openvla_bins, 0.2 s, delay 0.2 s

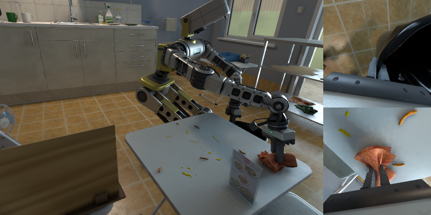R 433 188 732, 12 97 23, -14 -21 97, 14. L 429 115 1196, -3 95 30, 9 30 -95, 6. Base. Camera 1012, 4 -91 -41

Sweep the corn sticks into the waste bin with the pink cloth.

122 114 159 138 124 136 17 128 128 128 128 128 128 1 128 128 128
